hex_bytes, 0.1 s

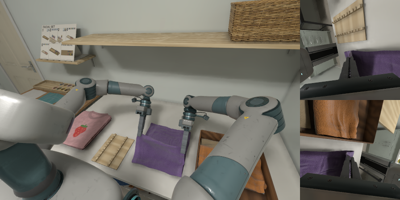R 132 637 474, -24 78 -58, -29 -63 -72, 5. L -102 622 591, -23 78 -58, 29 62 73, 3. Base. Camera 1533, -4 54 84, 100 7 0

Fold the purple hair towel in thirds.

80278680679D8117FEFAF7FB8888118657FE7FFFEC800800800
